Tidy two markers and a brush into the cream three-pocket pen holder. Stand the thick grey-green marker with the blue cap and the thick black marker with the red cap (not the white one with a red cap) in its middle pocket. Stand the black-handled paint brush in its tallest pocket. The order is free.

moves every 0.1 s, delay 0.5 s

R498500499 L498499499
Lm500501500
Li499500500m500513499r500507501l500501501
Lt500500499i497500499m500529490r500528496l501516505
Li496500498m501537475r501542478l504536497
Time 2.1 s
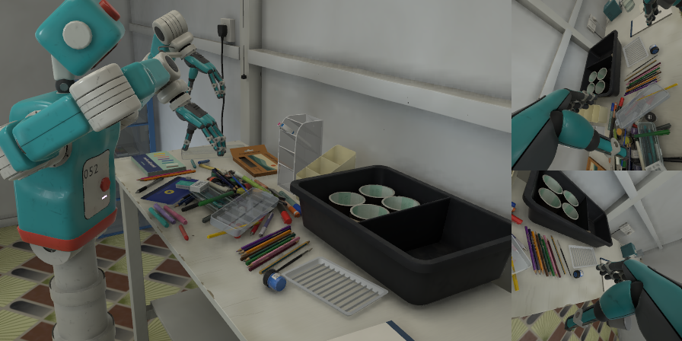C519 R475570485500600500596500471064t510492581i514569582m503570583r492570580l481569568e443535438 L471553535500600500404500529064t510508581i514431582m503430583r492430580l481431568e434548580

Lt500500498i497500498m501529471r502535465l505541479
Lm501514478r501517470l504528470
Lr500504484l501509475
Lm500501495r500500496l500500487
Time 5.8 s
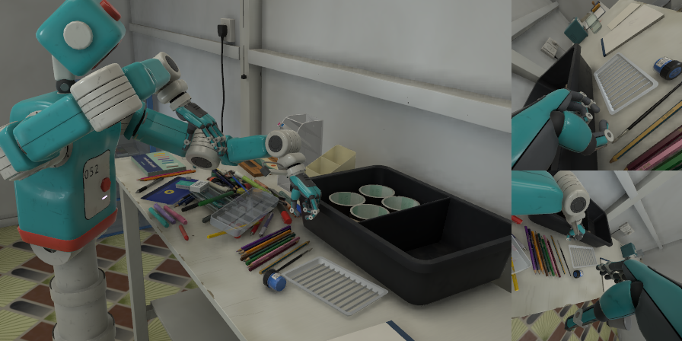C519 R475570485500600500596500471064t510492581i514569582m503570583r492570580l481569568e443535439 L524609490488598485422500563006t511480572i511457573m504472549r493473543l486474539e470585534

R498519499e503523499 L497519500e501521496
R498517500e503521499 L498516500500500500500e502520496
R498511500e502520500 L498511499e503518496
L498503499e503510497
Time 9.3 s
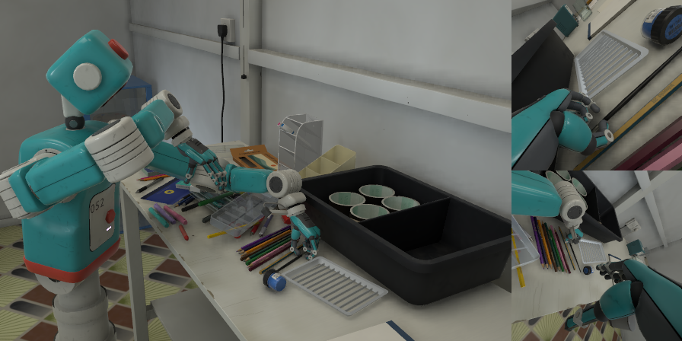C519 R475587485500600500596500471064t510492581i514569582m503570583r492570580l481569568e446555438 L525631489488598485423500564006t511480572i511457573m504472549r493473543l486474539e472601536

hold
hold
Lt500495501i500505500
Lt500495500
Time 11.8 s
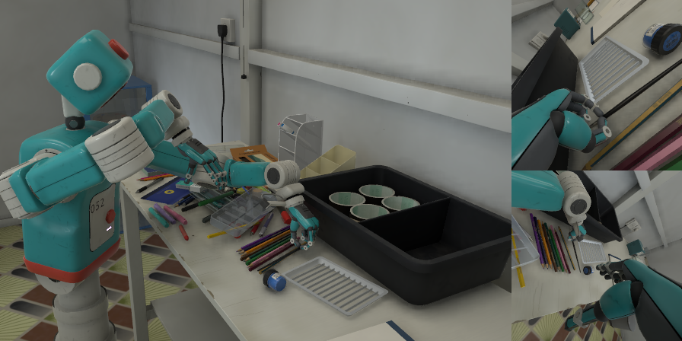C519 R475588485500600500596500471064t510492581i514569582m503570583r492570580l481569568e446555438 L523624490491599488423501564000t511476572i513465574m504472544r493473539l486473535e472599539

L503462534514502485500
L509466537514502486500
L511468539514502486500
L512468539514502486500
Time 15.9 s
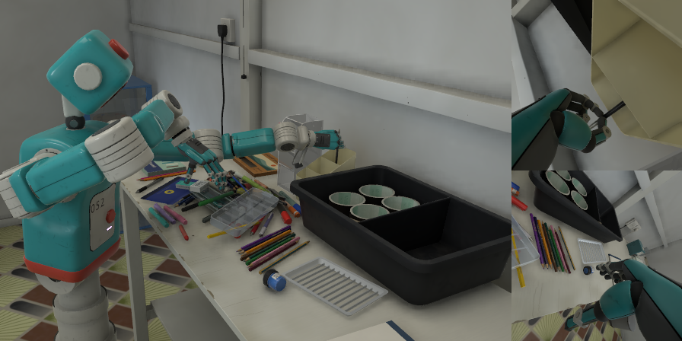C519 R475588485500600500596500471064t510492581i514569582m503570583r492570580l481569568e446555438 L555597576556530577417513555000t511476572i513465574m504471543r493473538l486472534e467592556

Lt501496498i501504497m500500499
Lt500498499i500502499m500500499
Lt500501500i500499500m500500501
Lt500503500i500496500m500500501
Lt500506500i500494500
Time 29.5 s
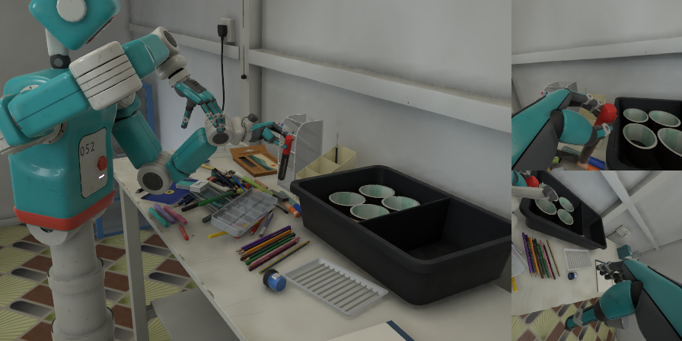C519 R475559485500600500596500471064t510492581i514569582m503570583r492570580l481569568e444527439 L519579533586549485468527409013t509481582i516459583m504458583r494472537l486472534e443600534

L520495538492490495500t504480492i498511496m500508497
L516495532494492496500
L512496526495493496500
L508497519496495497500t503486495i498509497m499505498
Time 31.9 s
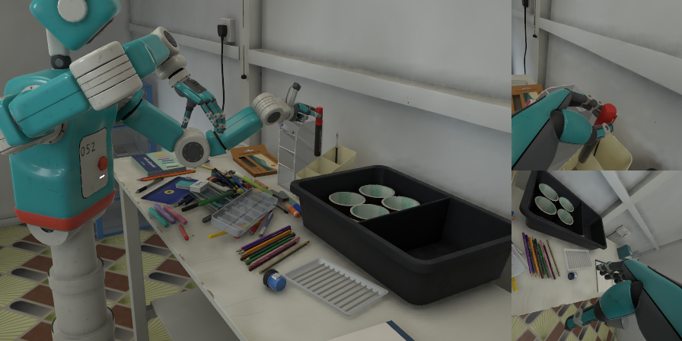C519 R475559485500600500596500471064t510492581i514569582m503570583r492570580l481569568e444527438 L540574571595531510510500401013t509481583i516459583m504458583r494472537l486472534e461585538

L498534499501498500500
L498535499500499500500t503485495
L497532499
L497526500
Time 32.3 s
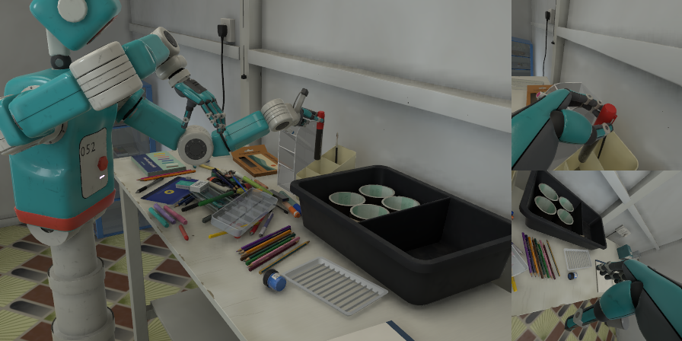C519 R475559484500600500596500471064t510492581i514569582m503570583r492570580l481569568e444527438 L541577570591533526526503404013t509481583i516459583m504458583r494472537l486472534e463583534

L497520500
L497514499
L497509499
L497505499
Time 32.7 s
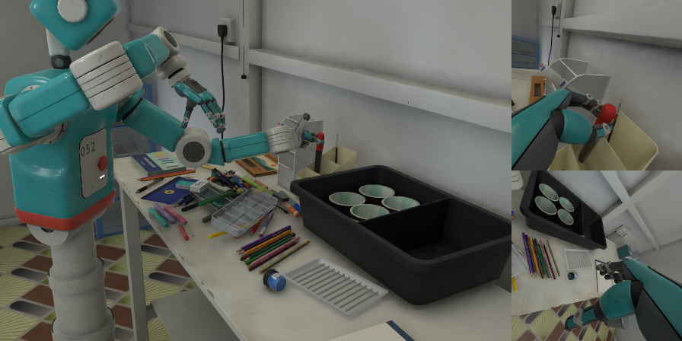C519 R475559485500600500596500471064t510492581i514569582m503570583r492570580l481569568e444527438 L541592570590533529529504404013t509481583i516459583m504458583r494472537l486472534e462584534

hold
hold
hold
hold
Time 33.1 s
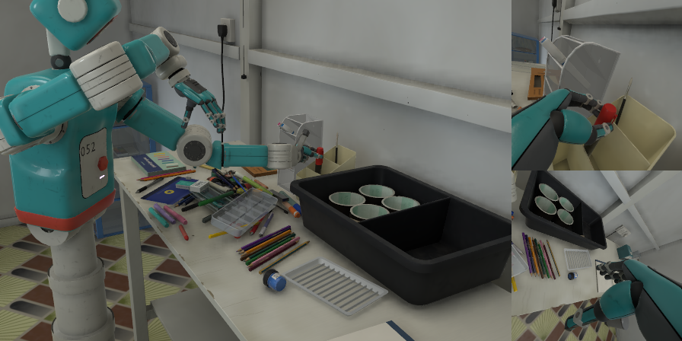C519 R475559485500600500596500471064t510492581i514569582m503570583r492570580l481569568e444527438 L541601570590533529529504404013t509481583i516459583m504458583r494472537l486472534e463583535

hold
L495497499
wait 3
Lt501492498i499505499m500502500
Lt501500500i500501500m500501500
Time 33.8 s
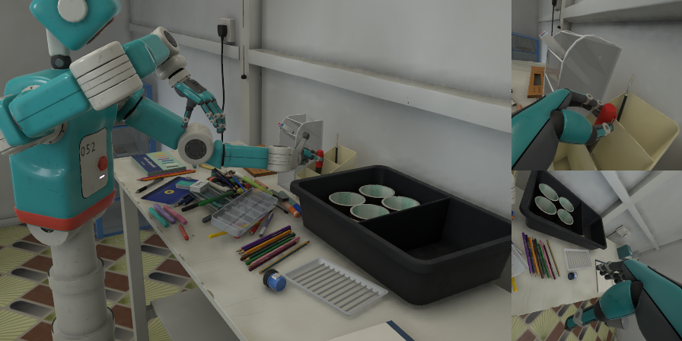C519 R475559485500600500596500471064t510492581i514569582m503570583r492570580l481569568e444527438 L541602570590533529529504404013t509481583i516459583m504458583r494472537l486472534e464582535

Lt500502500i500498500m500498500
Lt500504500i500496500m500496500
Lt500506499i500493499m500493499r500500501l500500501
Lt501505499m500495499r500502502
Lt501502500i500497500m500498500r500501504l501502502
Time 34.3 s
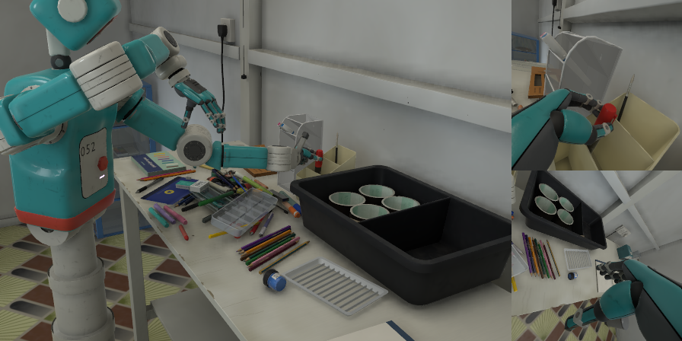C519 R475559485500600500596500471064t510492581i514569582m503570583r492570580l481569568e444527438 L541602570590533529529504404013t509481583i516458583m504458583r494472537l486472534e463583535

Ll500501502
Lt500499500i500501500r500500502l500501504
Lm500501500r500500501
Lr500500503
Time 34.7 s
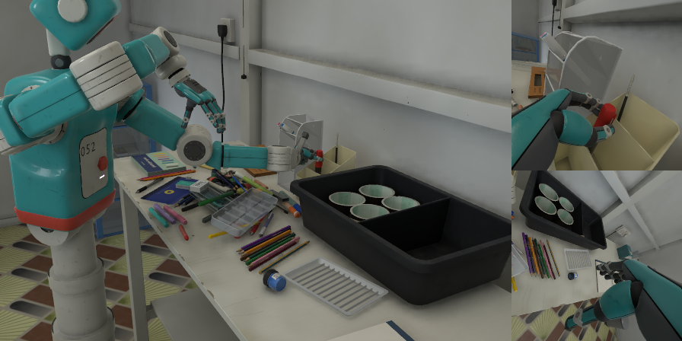C519 R475559485500600500596500471064t510492581i514569582m503570583r492570580l481569568e444527438 L541602570590533529529504404021t509485583i516455583m504454583r494472537l485472534e463583535

Lr500500501
Lr500500502
L494494497
L487486495
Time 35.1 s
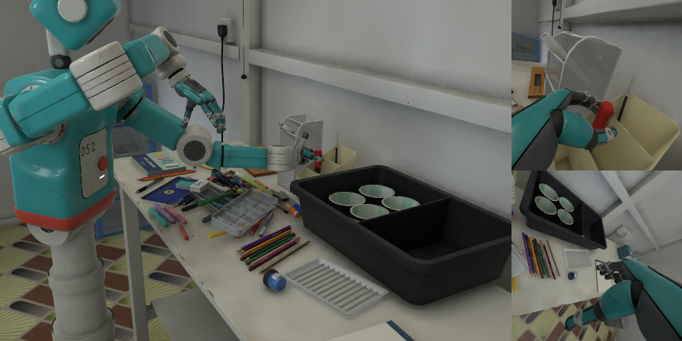C519 R475559485500600500596500471064t510492581i514569582m503570583r492570580l481569568e444527438 L541602570590533529529504404026t510487582i516452583m504452583r494473541l486474537e463583535

L481480494
L479479494501501500500
L479480493502502502500
L480484490504505506500
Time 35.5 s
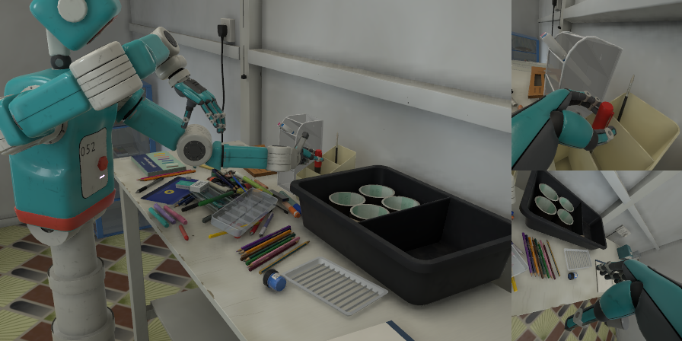C519 R475559485500600500596500471064t510492581i514569582m503570583r492570580l481569568e444527438 L541602570590533529529504404024t510486582i516452583m504452583r494473543l485474539e463583535

L484490488508508510500
L488496487511511513500
L490501487512514515500
L491503486512515516500
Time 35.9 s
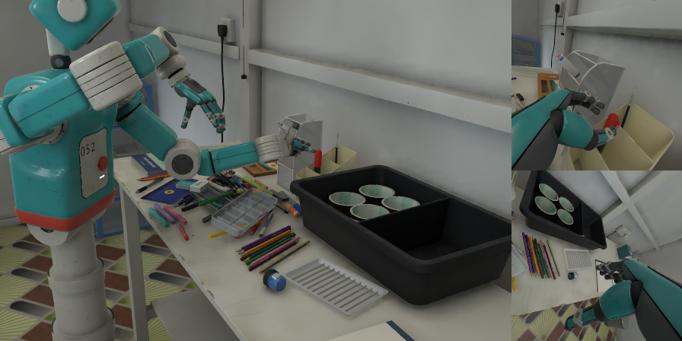C519 R475559485500600500596500471064t510492581i514569582m503570583r492570580l481569568e444527438 L534595568590534528528505404024t510486582i516452583m504452583r494473543l485474539e456591533

L491503485513514517500e491503512
L491502485513514517500
L491502486513515517500
L491503485513515517500
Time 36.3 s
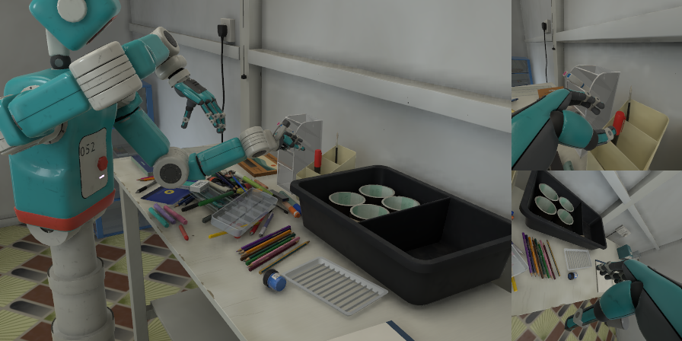C519 R475559485500600500596500471064t510492581i514569582m503570583r492570580l481569568e444527438 L528592562587545521513520403024t510486582i516452583m504452583r494473543l485474539e449596533

L491503484513515517500
L492503485513515517500
L492503485513514517500
L491503485513514517500
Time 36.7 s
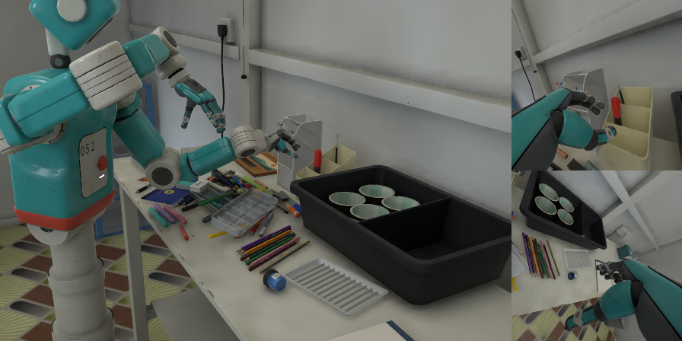C519 R475559485500600500596500471064t510492581i514569582m503570583r492570580l481569568e444527439 L524594556577563513485538409024t510486582i516452583m504452583r494473543l485474539e444598537

L491503485512515517500
L492503484512515517500
L494507486513514516500
L497514489513514517500
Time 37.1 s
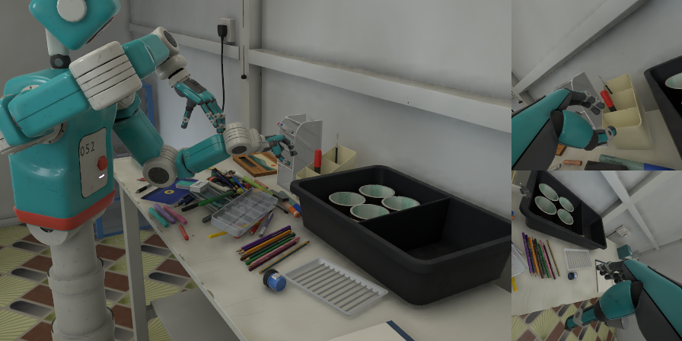C519 R475559485500600500596500471064t510492581i514569582m503570583r492570580l481569568e444527438 L521596550561579512455546424024t510486582i516452583m504452583r494473543l485474539e442599542

L504523494511513515500
L512532500509511512500
L515536504506507508500
L513532504503503504500
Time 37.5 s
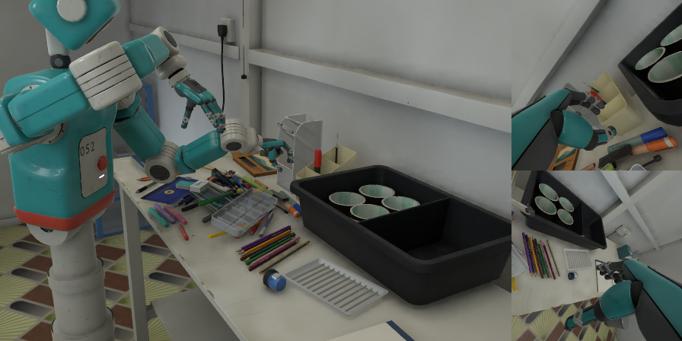C519 R475559485500600500596500471064t510492581i514569582m503570583r492570580l481569568e444527438 L517599543540590518426543449024t510486582i516452583m504452583r494473543l485474539e443597546

L510524503501501501500
L507516502
L503509502
hold
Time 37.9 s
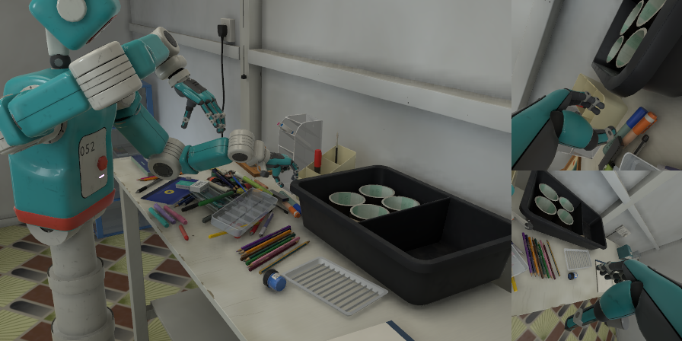C519 R475559485500600500596500471064t510492581i514569582m503570583r492570580l481569568e444527438 L521613543526593525412533467024t510486582i516452583m504452583r494473543l485474539e446595546

hold
hold
hold
L499499499
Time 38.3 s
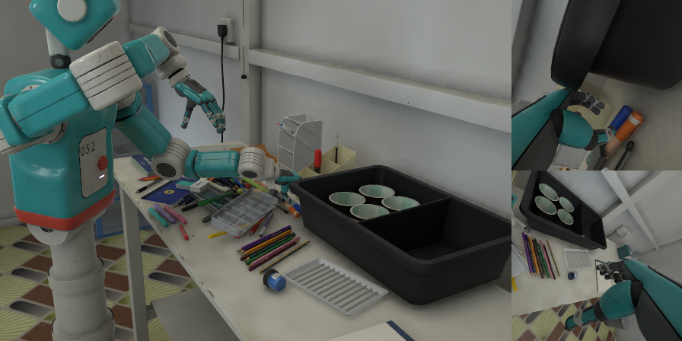C519 R475559485500600500596500471064t510492581i514569582m503570583r492570580l481569568e444527438 L525621544525593526411532468024t510486582i516452583m504452583r494473543l485474539e448595544

L500500499
L500499500
L499499500
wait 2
L501502500m500501500
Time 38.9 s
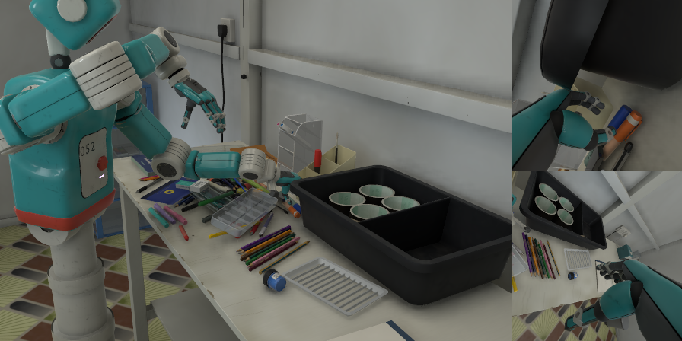C519 R475559485500600500596500471064t510492581i514569582m503570583r492570580l481569568e444527438 L525621544525593526411533468024t510486582i516452583m504452583r494473543l485474539e448595544

L504506501t500494499i500503499m500503499l501500500
L503506501t500499500i500501500m500501500
L501504501t501493499i499504500m500503499
L500504501t500501500i500499500m500499500
L499503500i500500501m500500501
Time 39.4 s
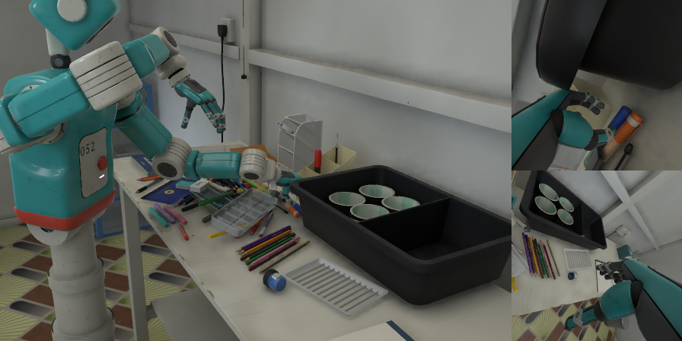C519 R475559485500600500596500471064t510492581i514569582m503570583r492570580l481569568e444527438 L526621544525593526411533468024t510486582i516452583m504452583r494473543l485474539e448595544

Li500499500m500499500
hold
hold
L496499498t500502501
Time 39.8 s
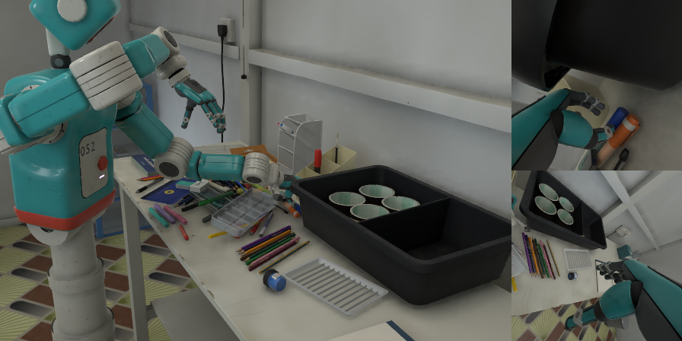C519 R475559485500600500596500471064t510492581i514569582m503570583r492570580l481569568e444527438 L528624545525593526411532468020t510483582i516454583m504454583r494473543l486474539e450594543

L494499498
L493500498
L493499498
L493499497t499504501
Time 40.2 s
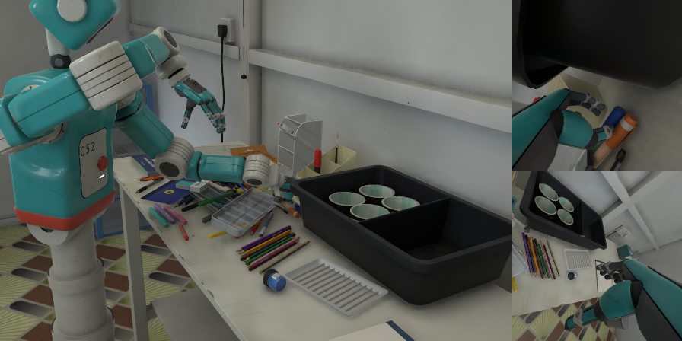C519 R475559485500600500596500471064t510492581i514569582m503570583r492570580l481569568e444527438 L528625545525593526411533468019t510483581i515454583m504454582r494473543l486474539e450594542

L493499498t499505501
Le500499503
L497499499t500506501
hold
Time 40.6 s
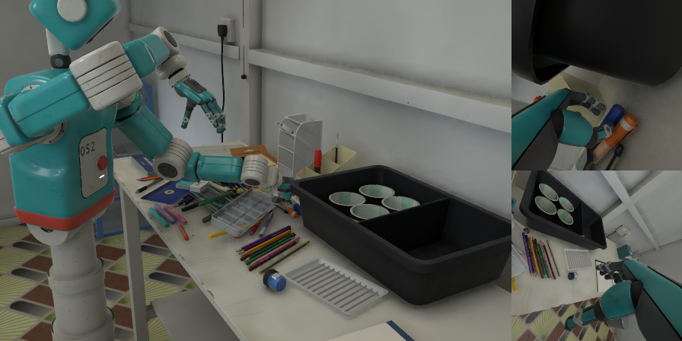C519 R475559485500600500596500471064t510492581i514569582m503570583r492570580l481569568e444527438 L526625544525593526411533468018t510481582i515454583m504454582r494473543l486474539e448595543

hold
L498498499t500506500
L499496500t500507500
L502495501
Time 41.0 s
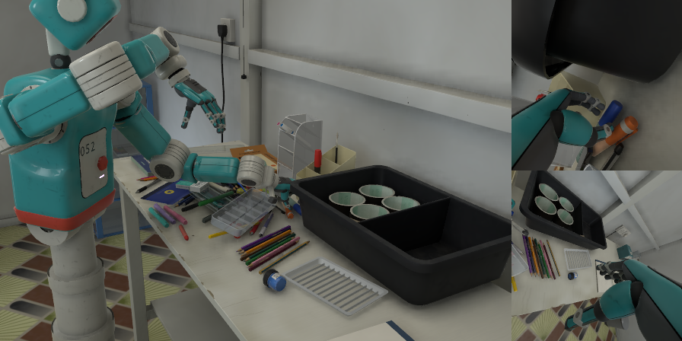C519 R475559485500600500596500471064t510492581i514569582m503570583r492570580l481569568e444527438 L524625544525593526411533468018t510482582i515454583m504454582r494473543l486474539e447595544

L506496502t500503500
L507499502t500498500
L505501502t500496500
L502503501499500501500t500496500
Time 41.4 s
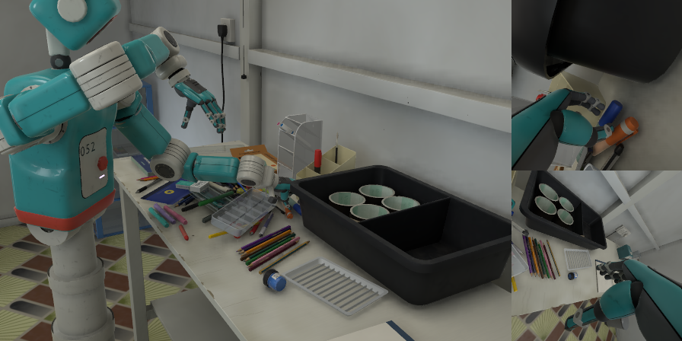C519 R475559485500600500596500471064t510492581i514569582m503570583r492570580l481569568e444527438 L524625544525593526411532468020t510483582i515454583m504454582r494473543l486474539e447595544

L500505500499500502500
L499506499499500503500
L498505499499500504500
L497504499499500503500
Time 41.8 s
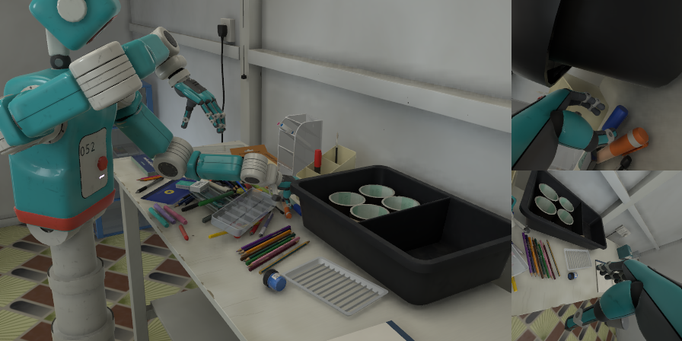C519 R475559485500600500596500471064t510492581i514569582m503570583r492570580l481569568e444527438 L527624545525593526411532468024t510488582i515454583m504454582r494473543l486474539e450594543

L497503499499500502500
hold
hold
L498499499t500495500i500504500m500504500
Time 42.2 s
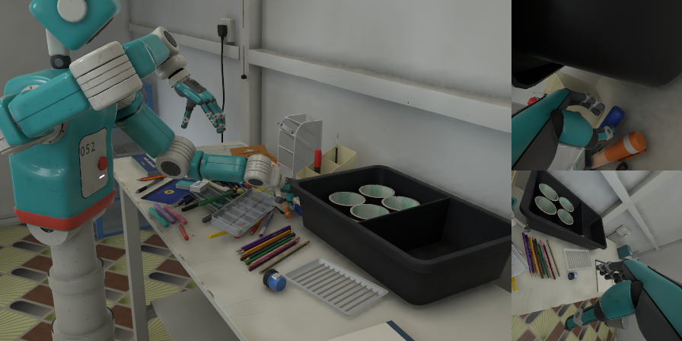C519 R475559485500600500596500471064t510492581i514569582m503570583r492570580l481569568e444527438 L528626545522594525410529467021t510485582i515454583m504454582r494473543l486474539e451593542

L498499499500498500500
L497499499t500495500i500505500
L497500498500498500500t500498500i500501500m500500501
Lt501492498i500504499m500503499
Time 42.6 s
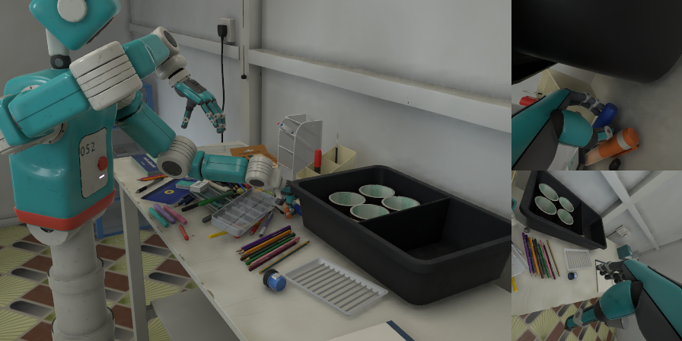C519 R475559485500600500596500471064t510492581i514569582m503570583r492570580l481569568e444527438 L527628545519595523409526467020t510484582i515454583m504454582r494473543l486474539e451593542

Lt502486495i499507497m500507497r500500498l500500498
Lt503482493i499510497m499510496
hold
Li499511497m499510496r500500498l500500498
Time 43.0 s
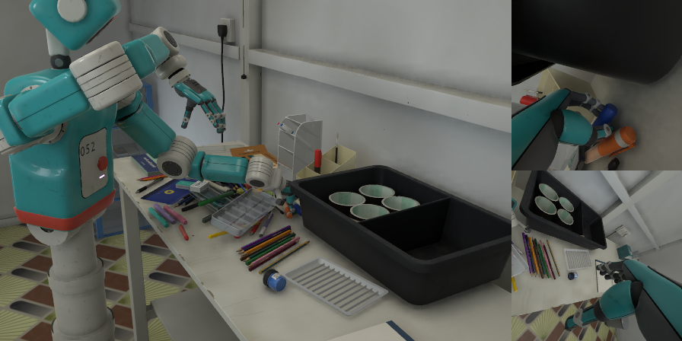C519 R475559485500600500596500471064t510492581i514569582m503570583r492570580l481569568e444527438 L527628544518596523410526465016t510482583i516456583m504456583r494473543l486474539e451593542

hold
Lr500500498
Lr500500498l500500498
L498498500500503499500
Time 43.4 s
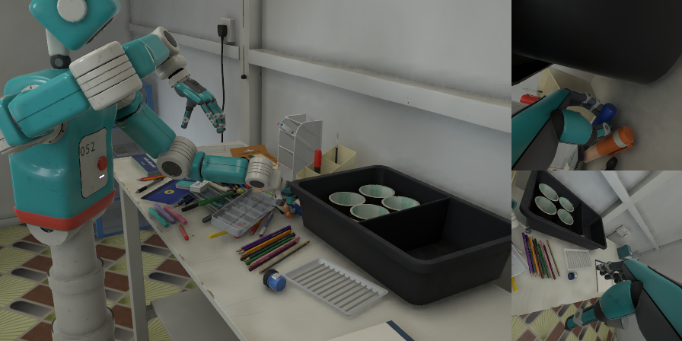C519 R475559485500600500596500471064t510492581i514569582m503570583r492570580l481569568e444527438 L527628544518596524410526464013t509479582i516456583m504456583r494473542l486474538e452593541

L498497500499507499500
L498497500499508500500
L498495500498508500500
L496488499496506499500
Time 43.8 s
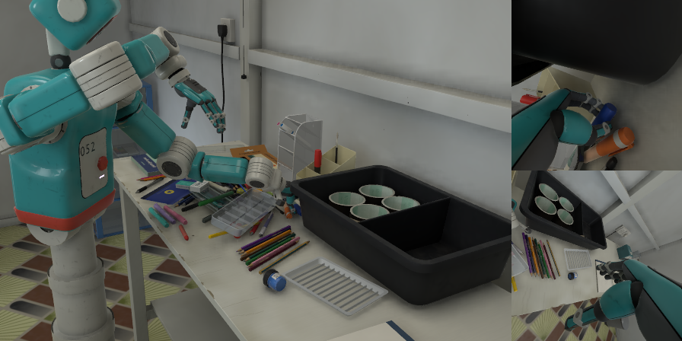C519 R475559485500600500596500471064t510492581i514569582m503570583r492570580l481569568e444527438 L527628544518596524410526464013t509479582i516457583m504457583r494474540l486474536e451593541

L494481498494505498500
L492475498491505498500
L490470498488504497500
L487465497483503496500
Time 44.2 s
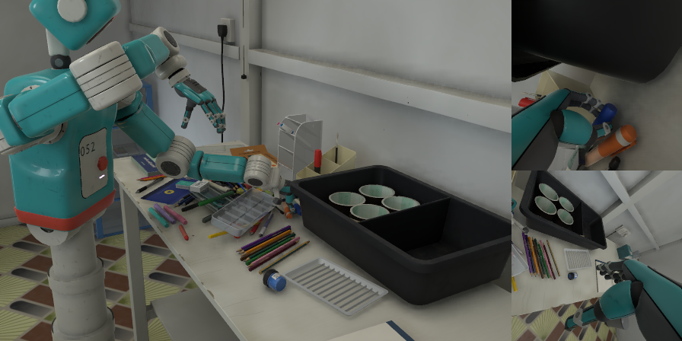C519 R475559485500600500596500471064t510492581i514569582m503570583r492570580l481569568e444527438 L527628544520596521408526471013t510480582i516457583m504457582r494474539l486474534e450593544

L485461497480502496500
L486461497478499494500
L488464497477495492500
L492470498480490489500
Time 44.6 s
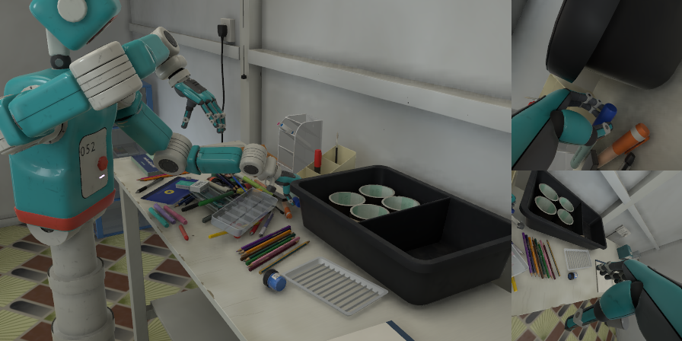C519 R475559485500600500596500471064t510492581i514569582m503570583r492570580l481569568e444527438 L526621544524597510406525477013t510480582i516457583m504457582r494474539l486474534e447593549

L495476499482487488500
L497479500484485487500
L498481500485484487500
L498481500485483487500
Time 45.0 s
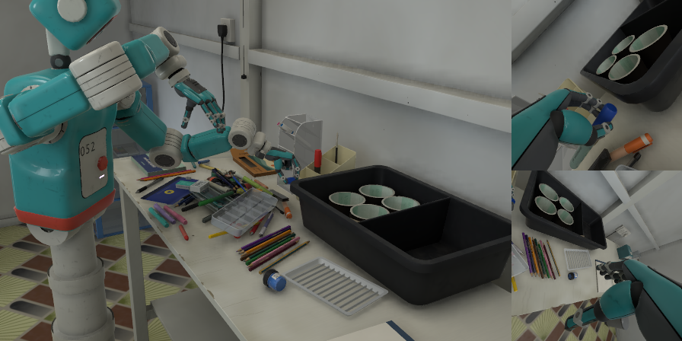C519 R475559485500600500596500471064t510492581i514569582m503570583r492570580l481569568e444527438 L520603542532592479408525470013t510480582i516458583m504457582r494474539l486474534e441592556

L498481500484483487500e500509476
L498482500484484487500i498510496r500499499l500499499
L499482500485484487500
L502482502485484487500e508502477
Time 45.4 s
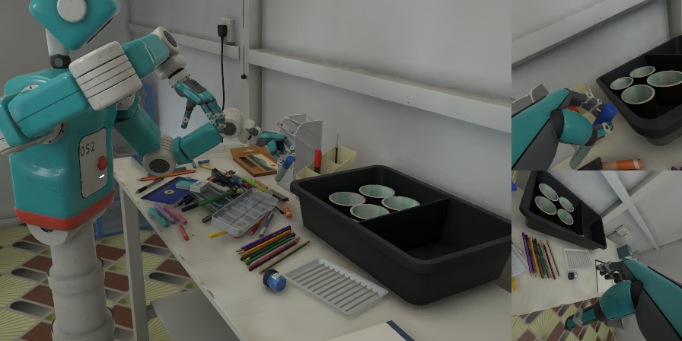C519 R475559485500600500596500471064t510492581i514569582m503570583r492570580l481569568e444527438 L519593541554577465422530445013t510480582i516458583m504457582r494474539l486474534e438597550

L508482507485484488500e512497488
L519483516485484488500e520491493
L528485524486484488500e528486495
L533488528488487490500e531483497
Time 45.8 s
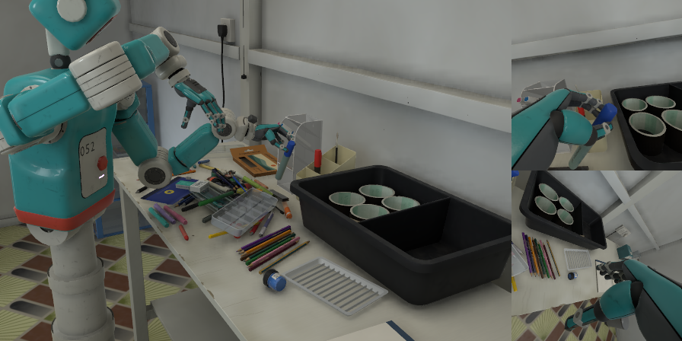C519 R475559485500600500596500471064t510492581i514569582m503570583r492570580l481569568e444527438 L519585541573558464441528424013t510480582i516458583m504457582r494473538l486474534e438600542

L533490528490490491500e531480497
L528492524492492493500e527479497
L521494519494493495500e523480498
L515495514495495496500
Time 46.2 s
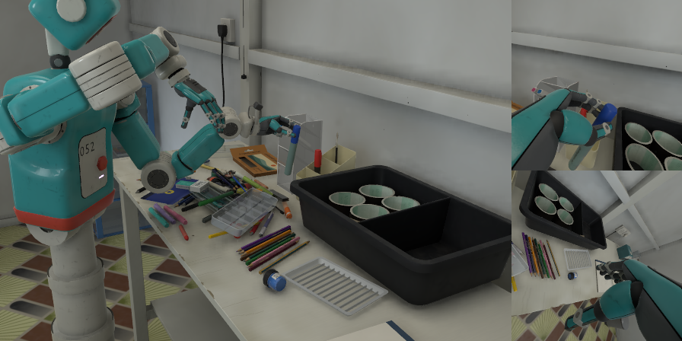C519 R475559485500600500596500471064t510492581i514569582m503570583r492570580l481569568e444527439 L526577547591533475469515406013t510480582i516458582m504458582r494473538l486473533e446598535

L509496510497497497500
L503497505499498499500
hold
L498499499
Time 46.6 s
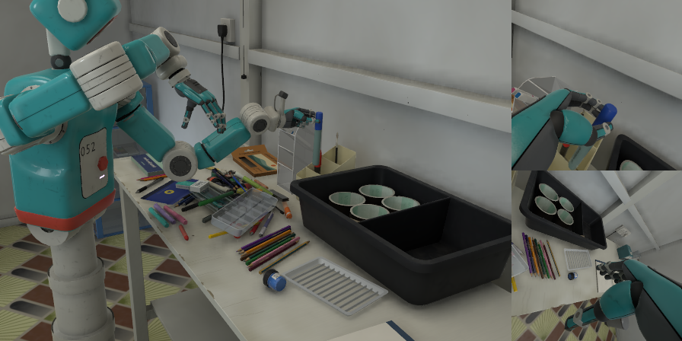C519 R475559485500600500596500471064t510492581i514569582m503570583r492570580l481569568e444527438 L539573558597520485483505402013t510480582i516458582m504458582r494473538l486473533e455592534

hold
hold
L500502496500497502500
L501506493500494503500
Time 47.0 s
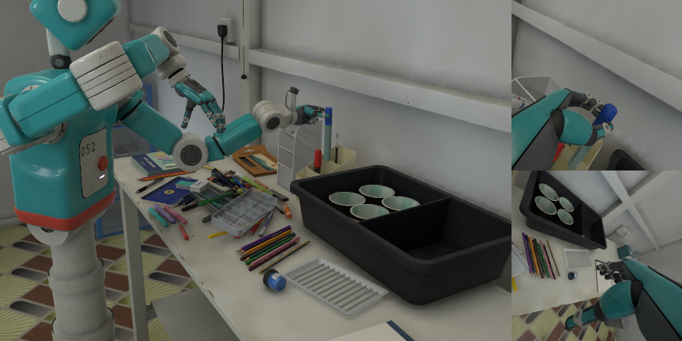C519 R475559485500600500596500471064t510492581i514569582m503570583r492570580l481569568e444527438 L544572563598515489489501401013t510480582i516458582m504458582r494473538l486473533e460587534

L501516492501494503500e503498492
L500525494501495503500e499501497
L499532497e498502499
L498535498
L497533499
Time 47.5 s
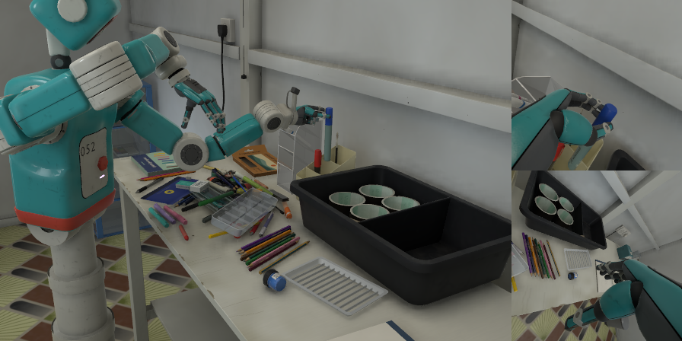C519 R475559485500600500596500471064t510492581i514569582m503570583r492570580l481569568e444527438 L545573562598517493492501400013t510480582i516458582m504458582r494473538l486473533e461586531

L497529499
L497523500
L497516500
L497511500500499500500
